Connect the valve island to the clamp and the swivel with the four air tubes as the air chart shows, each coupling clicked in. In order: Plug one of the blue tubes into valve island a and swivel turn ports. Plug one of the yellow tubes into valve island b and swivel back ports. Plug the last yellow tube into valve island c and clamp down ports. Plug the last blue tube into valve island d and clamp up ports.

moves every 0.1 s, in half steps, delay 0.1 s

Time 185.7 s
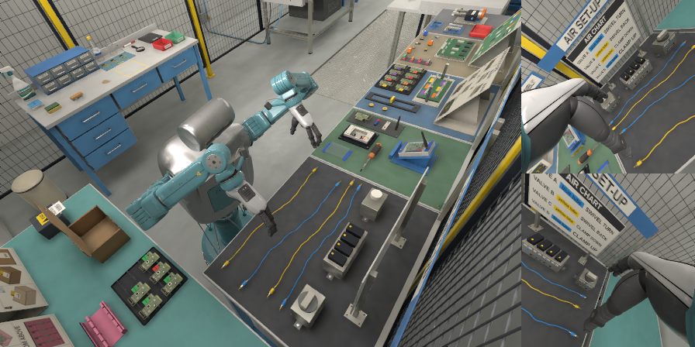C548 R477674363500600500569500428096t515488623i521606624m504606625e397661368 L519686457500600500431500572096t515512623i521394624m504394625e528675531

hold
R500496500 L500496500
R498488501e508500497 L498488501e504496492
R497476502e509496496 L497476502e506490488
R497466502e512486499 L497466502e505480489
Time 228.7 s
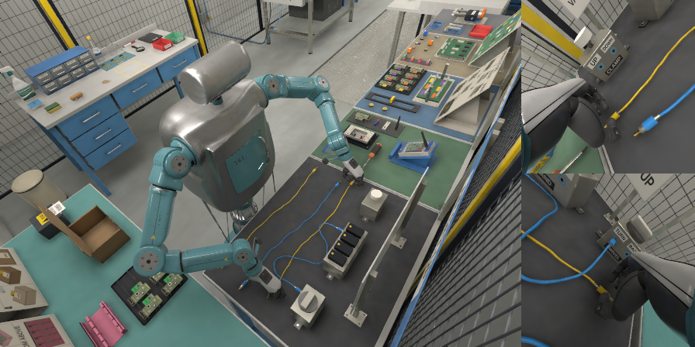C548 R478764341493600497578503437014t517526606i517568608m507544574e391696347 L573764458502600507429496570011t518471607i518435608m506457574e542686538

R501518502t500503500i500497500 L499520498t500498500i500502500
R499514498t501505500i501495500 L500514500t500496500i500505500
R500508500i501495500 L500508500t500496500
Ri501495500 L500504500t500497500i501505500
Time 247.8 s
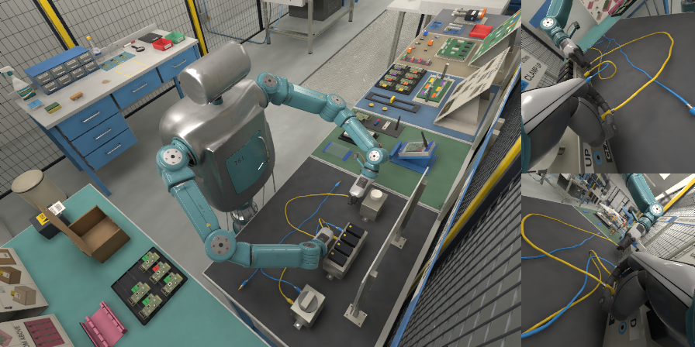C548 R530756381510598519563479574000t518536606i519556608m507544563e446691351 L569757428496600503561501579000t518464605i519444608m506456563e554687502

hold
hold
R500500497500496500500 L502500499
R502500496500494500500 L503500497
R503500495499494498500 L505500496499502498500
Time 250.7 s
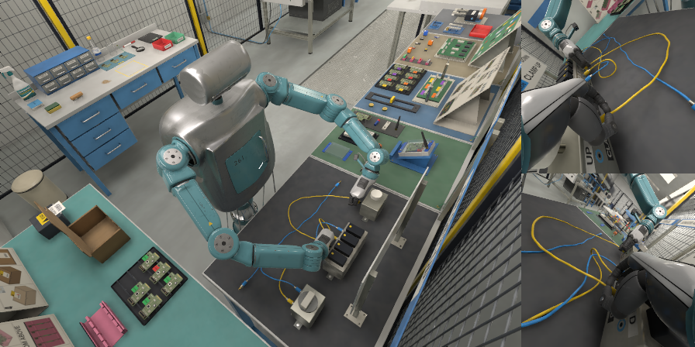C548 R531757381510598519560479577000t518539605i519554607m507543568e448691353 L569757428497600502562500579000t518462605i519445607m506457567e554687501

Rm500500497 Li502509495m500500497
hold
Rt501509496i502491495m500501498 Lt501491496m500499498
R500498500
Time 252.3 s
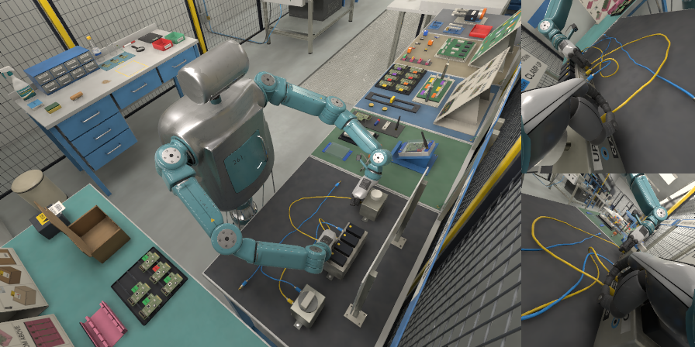C548 R532756379509598519559479578000t520539606i519554608m507545566e451691356 L571756427496600503563500578000t520461606i519446608m506455562e553687496

Rt499513492i502487491
hold
Rt500514491i503486490
R511500485e501490492 L517496489
R504500492t500515491i503485490 L509498495
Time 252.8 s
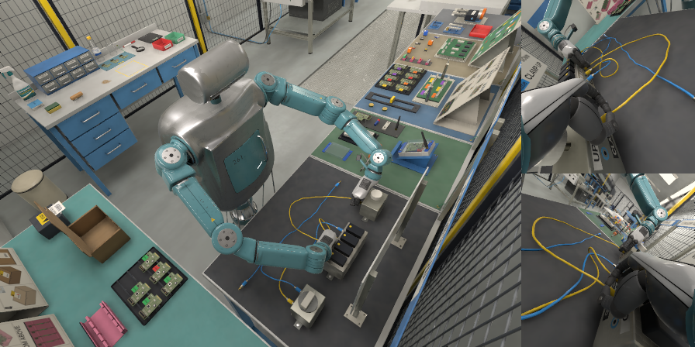C548 R532756379510598519559479578000t520539606i519554608m507545566e451691355 L571756427497600503563500578000t520461606i519446608m506455562e554687496

R499500498 L501500502
R493502504t501516490i504484489m500500499 L495500507
R494502505t501517489i504483488 L494500505
L495500504t502481487i505519486
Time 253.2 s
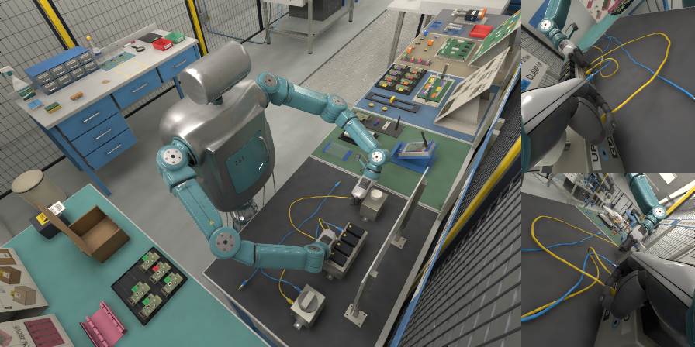C548 R532756379510598519560479577000t519539606i519554609m507545565e449690352 L570756427497600502562500578000t518460606i519446608m506455562e554687500

R495500504t501518488i504482487m500500499
Rt502518488 Lt503480486i505521485
Rt502519487
R498498501i504481486m500500499 L498500501i505521484
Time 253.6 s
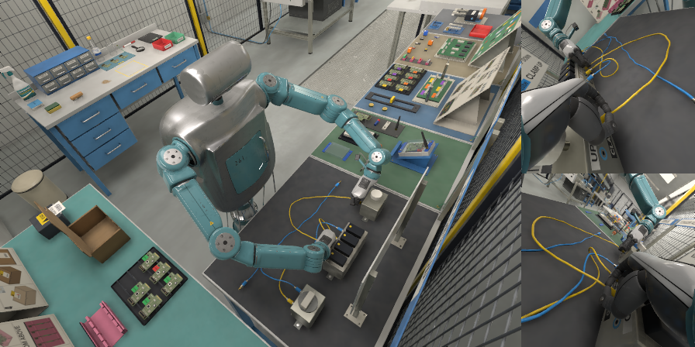C548 R532756379510598519560479577000t518540606i519554609m507545564e449690352 L570756427497600502562500579000t518461606i519446609m506455562e554687500

hold
Rt503520486i505480485
hold
Rt502519487i504481486 Lt503480486i505519485m500500501
R498500504t501510494i502490492m500500502 L497500503t501489493i502510491m500502503
R497500505t500497498i500504497m499500505 L495500504t500503498i500496497m500501508
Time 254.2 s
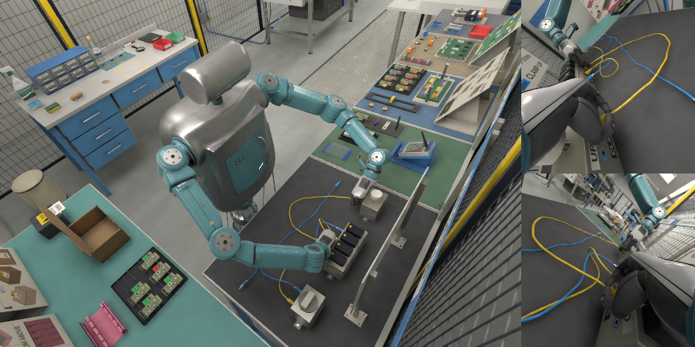C548 R532756379510598519560479577000t518539606i519554609m507545564e449690353 L570757427497600502562500579000t518461606i519446609m506455563e554687500

Rt499490501i499511499m499500506 Lt499510501i498489499m500500508
Rt499488502i497512500m500500506 Lt500512502i498488500m500499507
Ri497508502m500500505 Lt500510503i498491501m500500505
Rt500497500i499502501m500499505 Lt500503500i499498501
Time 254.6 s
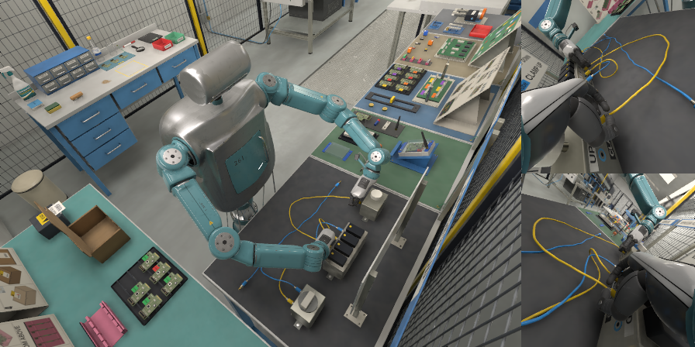C548 R531756380510598519560479577011t517528607i518565608m506544571e448690353 L570756428497600502562500578011t518472607i518434607m506456573e554687500

Rm500499503
Li500501500
L502500499
R502498499 L502498499
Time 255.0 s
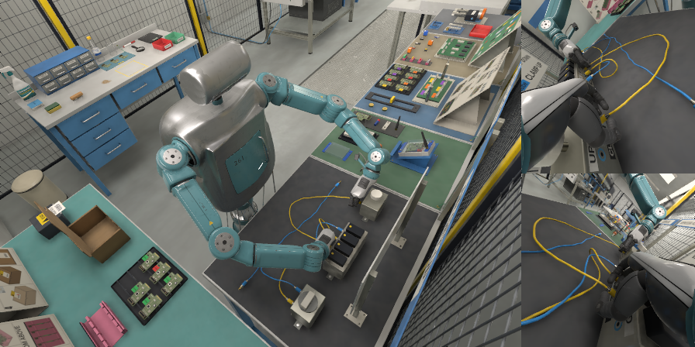C548 R531756380510598519560479577011t517528607i518565608m506543574e448690353 L570757428497600502562500578011t517472607i517435608m506456574e554687500

R497492500 L498490501
R490484501498502501500 L495482507
R476474496498506501500 L490474513502496499500
R457470489500516503500t500498500i500502500 L487470519502488499500t500502500i500498500
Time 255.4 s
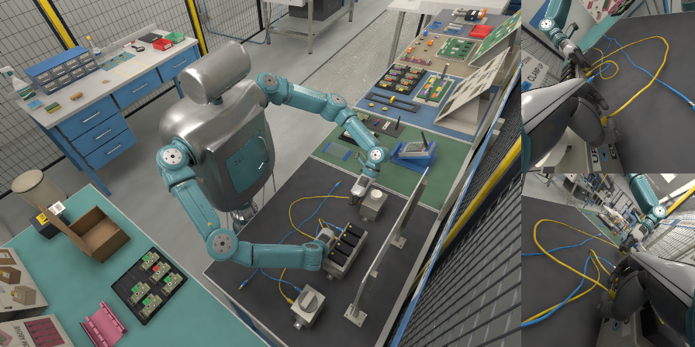C548 R528752379510598518562480576011t517528607i518565608m506543574e445689349 L569752429498600503560499580011t517472607i518435608m506456574e554685503

R435474476498530504500 L486472527502478499500
R418482464496544508500 L490482535502468499500
R409490456495552509500e396442446 L492492538500462497500
R405498454496556508500 L494498536500460497500
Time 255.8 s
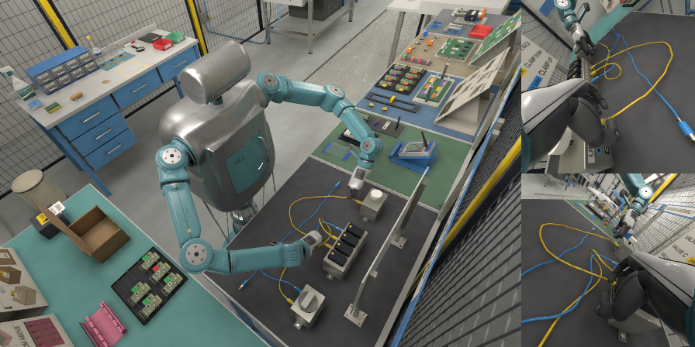C548 R511749371509599511584487552013t517527607i518567608m506543574e426680337 L567749436499600503540498592014t517473607i518433608m506456574e554682517

R405500454498556510500 L495500535500460497500
R409500456498556510500 L497500534500460497500
R406500453498558510500 L494502536500456497500
R398504449495564509500 L492504540502452496500
